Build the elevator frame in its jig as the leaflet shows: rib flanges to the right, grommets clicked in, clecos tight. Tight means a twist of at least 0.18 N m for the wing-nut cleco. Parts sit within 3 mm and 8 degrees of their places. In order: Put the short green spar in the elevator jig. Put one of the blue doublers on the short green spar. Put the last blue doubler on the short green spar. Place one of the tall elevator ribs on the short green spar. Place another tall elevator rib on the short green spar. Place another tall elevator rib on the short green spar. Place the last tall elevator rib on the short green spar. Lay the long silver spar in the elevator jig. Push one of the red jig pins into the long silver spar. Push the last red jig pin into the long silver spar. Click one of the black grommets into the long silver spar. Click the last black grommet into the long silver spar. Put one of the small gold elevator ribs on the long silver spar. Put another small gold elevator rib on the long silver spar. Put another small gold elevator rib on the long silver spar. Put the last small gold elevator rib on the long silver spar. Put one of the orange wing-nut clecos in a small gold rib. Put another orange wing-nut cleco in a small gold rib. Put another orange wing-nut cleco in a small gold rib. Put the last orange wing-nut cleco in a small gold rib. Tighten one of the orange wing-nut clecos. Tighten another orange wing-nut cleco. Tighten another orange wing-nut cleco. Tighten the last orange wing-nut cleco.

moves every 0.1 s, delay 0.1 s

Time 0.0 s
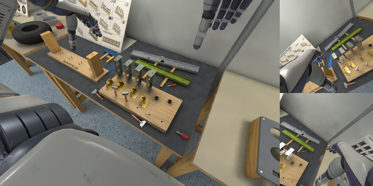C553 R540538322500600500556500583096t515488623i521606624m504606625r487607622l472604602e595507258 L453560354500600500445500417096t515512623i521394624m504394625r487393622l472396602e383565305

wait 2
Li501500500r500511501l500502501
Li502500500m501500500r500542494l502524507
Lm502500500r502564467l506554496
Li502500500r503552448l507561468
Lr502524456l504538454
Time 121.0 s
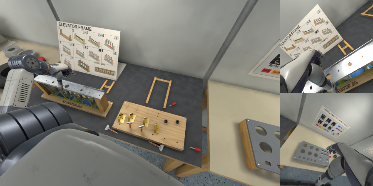C553 R646538235500600500556500583096t515488623i521606624m504606625r487607622l472604602e624549159 L401627367500600501469501405071t515513623i515396624m506456574r490459566l479461560e392608269

B500500497
B500500486
B500500471
B500501457
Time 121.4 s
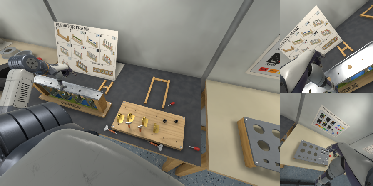C553 R646538235500600500556500583096t515488623i521606624m504606625r487607622l472604602e625549160 L401627367500600501469501405071t515513623i515396624m506456574r490459566l479461560e392609268

B500501446
B500501436
B499501429
B499501427
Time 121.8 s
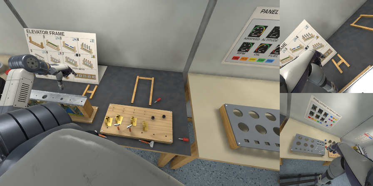C553 R646538235500600500556500583096t515488623i521606624m504606625r487607622l472604602e625549162 L401627367500600501469501405071t515513623i515396624m506456574r490459566l479461560e391608266

B500501428
B500500433
B500500440
B500501449
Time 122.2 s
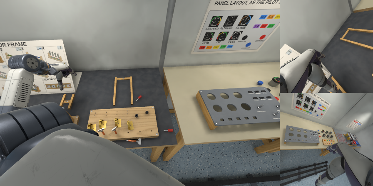C553 R646538235500600500556500583096t515488623i521606624m504606625r487607622l472604602e625549162 L401627368500600501469501405071t515513623i515396624m506456574r490459566l479461560e391608267

B499500462
B499500477
B500500491
hold
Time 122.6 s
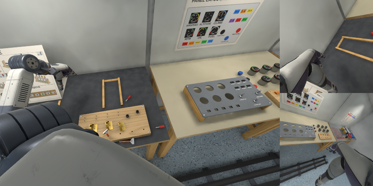C553 R646538235500600500556500583096t515488623i521606624m504606625r487607622l472604602e624549160 L401627368500600501469501405071t515513623i515396624m506456574r490459566l479461560e392608269

hold
hold
hold
hold
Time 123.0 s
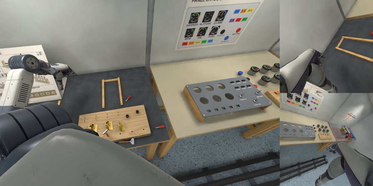C553 R646538235500600500556500583096t515488623i521606624m504606625r487607622l472604602e624549159 L401627367500600501469501405071t515513623i515396624m506456574r490459566l479461560e392608269

L512503502499507500500t500493501i500507501
L525506505498515499500t500488501i500512501
L538509509498522499500t500486501i500512500
L546511510497526498500t500487500
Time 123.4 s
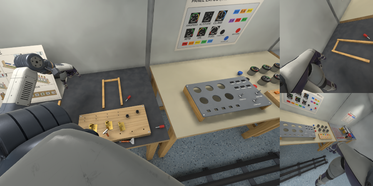C553 R646538235500600500556500583096t515488623i521606624m504606625r487607622l472604602e624549159 L408629369501600499456500410057t515504624i515406627m506456574r490459566l479461560e392608272

L551512511497529498500t500487500i500508499
L553512511497530498500t500487500i500513500
L554512511497530498500t500487500i500513500
L554513510496530497500t500489500i500512500
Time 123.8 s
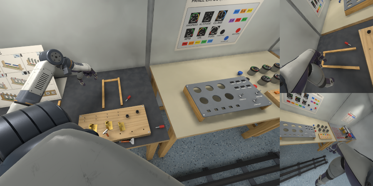C553 R646538235500600500556500583096t515488623i521606624m504606625r487607622l472604602e624549159 L430634373502600494423497437035t515488624i515419625m506456574r490459566l479461560e392605284

L554515510496531497500t500491500i500512500
L553516510497531498500t500492500i500506500
L552518508497532498500t500493500i500504500
L551520506496532498500t500497500i500503500e543508544
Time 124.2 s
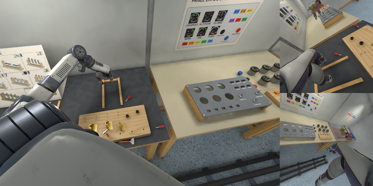C553 R646538235500600500556500583096t515488623i521606624m504606625r487607622l472604602e624549159 L452641377500599488402497478018t515476624i515430625m506457574r490459566l479461560e398601303

L551523504496532498500t500501500i500501500
L550527502497532499500t501492498i501510498m500500499r500500499l500499499
L543530499497530500500t500499500i500501500m500500501r500500501l501500500
L537531496497528500500t501491498i501508498m500500499r500500499l500500499
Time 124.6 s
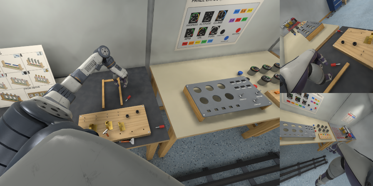C553 R646538235500600500556500583096t515488623i521606624m504606625r487607622l472604602e624549159 L473651378495598483403499525010t515472624i516436625m506457573r490459565l478461559e418604321

L527527494498522500500t500503501i499497501m500500501r500500501l500500501
L517521494499515500500
L508512496500508500500
hold
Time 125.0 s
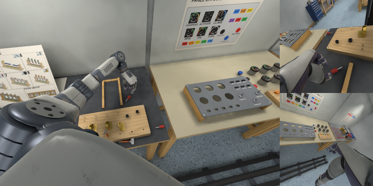C553 R646538235500600500556500583096t515488623i521606624m504606625r487607622l472604602e624549159 L483662376490598482415500552012t515472624i515434625m506457574r490460566l478461560e435606328

hold
hold
L499509499
L499518498
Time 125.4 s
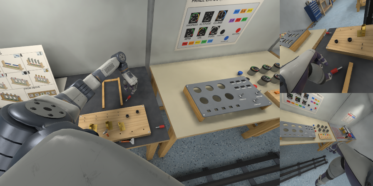C553 R646538235500600500556500583096t515488623i521606624m504606625r487607622l472604602e624549159 L483662376489598483415500553013t515473624i515434625m506457574r490459566l478461560e436606328

L499522498499500501500
L499519499
L499516499
L499514499
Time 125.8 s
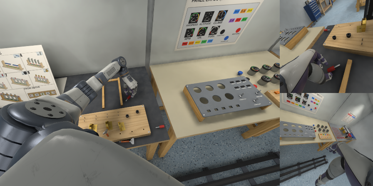C553 R646538235500600500556500583096t515488623i521606624m504606625r487607622l472604602e624549159 L483671375489598482415500553013t515473624i515434625m506457574r490459566l478461560e439607328

L499508499
hold
Lt499500500
L500502500t499494500i500505500
hold
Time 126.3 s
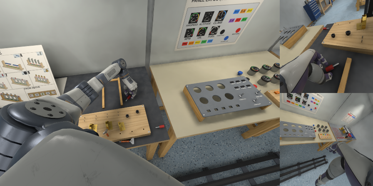C553 R646538235500600500556500583096t515488623i521606624m504606625r487607622l472604602e624549159 L482673375489598482415500553013t515473624i515434625m506457574r490459566l478461560e440608328

Li500505500
Lt500494500i501506500
Lt500494500i501505500
Lt500493499i501506500
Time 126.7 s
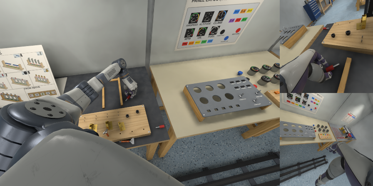C553 R646538235500600500556500583096t515488623i521606624m504606625r487607622l472604602e624549159 L482673375488598482415499553006t516470625i516440626m506457574r490459566l478461560e440608328

Lt500495498i500502499
Lt500491497i501506497m500500499r500500499l501500499
Lt500488496i501511496m500500497r500500497l501500497
Lt500486496i502512496
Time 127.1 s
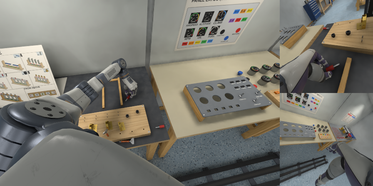C553 R646538235500600500556500583096t515488623i521606624m504606625r487607622l472604602e624549159 L482673375488598482415499553005t516469625i516442626m506457574r490459566l479461560e440608328

Lm500500497r500500497l501500497
Lm500500497r500500497l501500497
Lm500500497r500500497
Lm500500497r500500497l500500498
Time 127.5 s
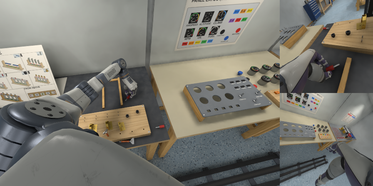C553 R646538235500600500556500583096t515488623i521606624m504606625r487607622l472604602e624549159 L482673375488598482415499553004t516468625i517442625m506456571r490460562l479461556e440608328

Lm500500497r500500497l500500498
L500500499
L498492498500499499500m500500497r500499497l500499498
L494483497501498499500t501488497i501510497m500500497
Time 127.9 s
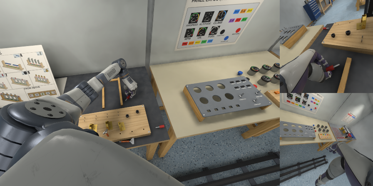C553 R646538235500600500556500583096t515488623i521606624m504606625r487607622l472604602e624549159 L482673375488598482415500553004t515468625i517442625m506456567r491460559l479461554e440608328

L483475492503496499500t501492498i500506498
L471472485504494499500t501494498i500506498m500499499r499498500l500499500
L462470481505493498500t502494499i501507498m500500501r499499501
L459468480505492497500t502492498i501508497
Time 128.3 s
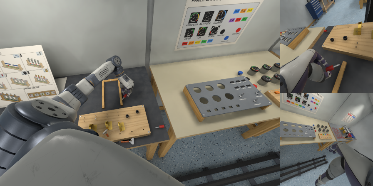C553 R646538235500600500556500583096t515488623i521606624m504606625r487607622l472604602e623549159 L476664372490599486412498548004t515468624i516441626m506456564r490459557l479459552e425608322

L459467480505491497500t502490498i502509497
L459466479505491497500t501489497i502510497m500499499r500499499l500500499
L459466479506492498500t501488497i502511497m500499498r500499498
L459466479506492498500t501487496i501513495l500499499
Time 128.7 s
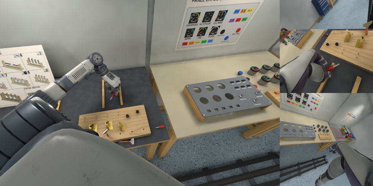C553 R646538235500600500556500583096t515488623i521606624m504606625r487607622l472604602e624549159 L459650363496600493407498537004t516468625i516442626m506456565r490458558l478459552e401601308

L459467479506491498500i501513495e471491456
L458470479506491498500m500500499
L455473478506490499500i502512496
L454475478507489501500
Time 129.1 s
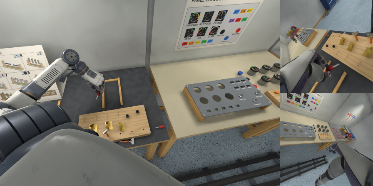C553 R646538235500600500556500583096t515488623i521606624m504606625r487607622l472604602e624549159 L441636355499600504403498524004t515468625i516442625m506455563r490457556l478458551e387596289

L452477478508488502500
L451480477508488503500
L451484477509487504500
L451487477510486504500
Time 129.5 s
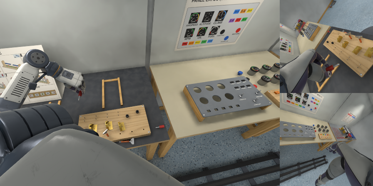C553 R646538235500600500556500583096t515488623i521606624m504606625r487607622l472604602e624549159 L421625346496599516400495507004t515467625i516442626m506455563r490457556l478458551e385600268

L451491477510486505500
L452494478510485506500
L453497479510485507500
L455498480510486507500
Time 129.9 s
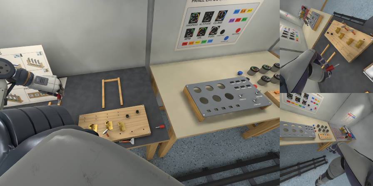C553 R646538235500600500556500583096t515488623i521606624m504606625r487607622l472604602e624549159 L400620337484594529402488485004t515467625i516442626m506455563r490457556l478458551e389603250

L456500481510486508500
L457500482511485508500
L456500481511485508500
L456500481511486508500
